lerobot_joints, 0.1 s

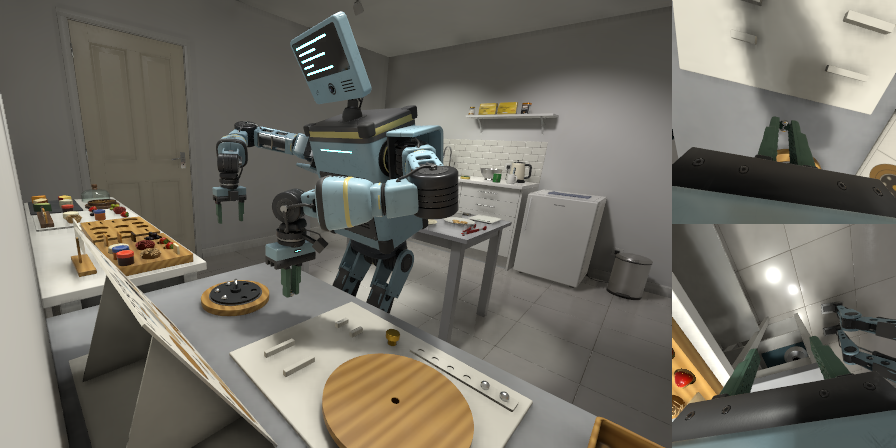R joints 129 56 -124 120 -89 69 150, 412 -281 938, 0 0 -100, -100 -1 0, 70. L joints 97 51 -91 103 80 -82 -33, 476 268 888, -1 0 -100, 100 7 -1, 14. Torso joints 462. Base. Camera 845 875 1237, -62 -75 -25, -78 62 5
{"right_j1.pos": 129.1, "right_j2.pos": 56.3, "right_j3.pos": -124.4, "right_j4.pos": 119.8, "right_j5.pos": -89.3, "right_j6.pos": 69.3, "right_j7.pos": 149.6, "right_grip.pos": 64, "left_j1.pos": 96.6, "left_j2.pos": 50.9, "left_j3.pos": -90.9, "left_j4.pos": 102.8, "left_j5.pos": 79.8, "left_j6.pos": -81.5, "left_j7.pos": -32.9, "left_grip.pos": 13, "t1.pos": 462.3, "forward.pos": 0.0, "left.pos": 0.0, "turn_left.pos": 0.0}

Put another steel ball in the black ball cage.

{"right_j1.pos": 129.3, "right_j2.pos": 56.5, "right_j3.pos": -124.4, "right_j4.pos": 119.9, "right_j5.pos": -89.2, "right_j6.pos": 69.4, "right_j7.pos": 149.6, "right_grip.pos": 64, "left_j1.pos": 96.9, "left_j2.pos": 42.4, "left_j3.pos": -90.2, "left_j4.pos": 97.5, "left_j5.pos": 79.7, "left_j6.pos": -82.8, "left_j7.pos": -30.0, "left_grip.pos": 9, "t1.pos": 461.5, "forward.pos": -0.1, "left.pos": 0.1, "turn_left.pos": 0.0}
